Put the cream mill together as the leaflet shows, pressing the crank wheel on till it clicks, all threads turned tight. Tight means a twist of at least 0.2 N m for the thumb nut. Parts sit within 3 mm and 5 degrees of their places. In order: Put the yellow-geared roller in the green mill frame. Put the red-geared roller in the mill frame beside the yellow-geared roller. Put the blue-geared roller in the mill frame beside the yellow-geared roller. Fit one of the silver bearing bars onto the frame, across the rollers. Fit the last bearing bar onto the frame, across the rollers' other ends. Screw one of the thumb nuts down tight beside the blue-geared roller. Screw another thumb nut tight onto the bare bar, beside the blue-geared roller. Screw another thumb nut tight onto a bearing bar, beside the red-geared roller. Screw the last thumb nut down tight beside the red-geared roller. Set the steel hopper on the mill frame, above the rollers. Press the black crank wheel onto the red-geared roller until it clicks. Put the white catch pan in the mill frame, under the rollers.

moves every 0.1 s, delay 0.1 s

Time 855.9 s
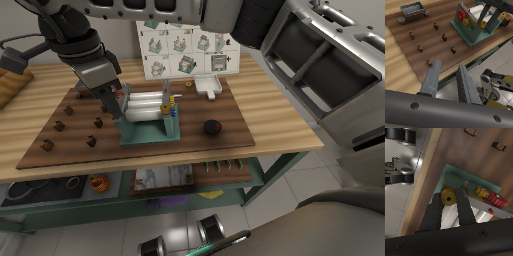C550 R451561316500600500447500585022e522514324 L394534284544564563582500442026e377534187 E481550

R499501500500556501500
R499501500500556500500
R499501500500556500500
R499501500500557500500
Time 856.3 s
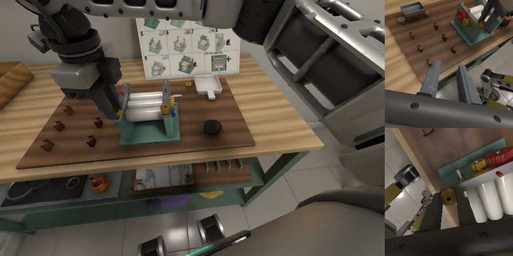C550 R451561316500600500529500596022e523512324 L394534284544564563582500442026e377534187 E481550

R499501500500557500500
R499501500500556500500e501492498
R499501500500556501500
R499501500500556501500
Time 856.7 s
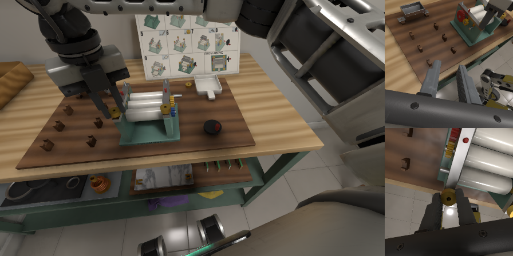C550 R451561316500600500592500540022e523509323 L394534284544564563582500442026e377534187 E481550

R499501500499556500500
R499501500499556500500
R499501500500557500500
R499501500500557500500
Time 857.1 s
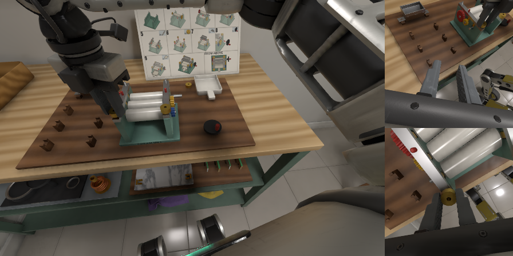C550 R451561316500600500590500457022e523506322 L394534284544564563582500442026e377534187 E481550

R499501500500552500500
R499501500500532500500
R499501500500507500510
R499501500500478500509
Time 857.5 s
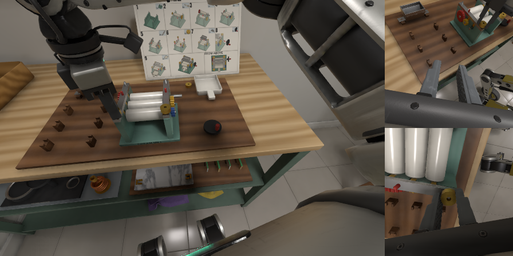C550 R451562316500600500551500414032e523503321 L394534284544564563582500442026e377534187 E481550

R500500500500455500500
R501500500500445500500
R500500500500444501500
R500500500500444500500
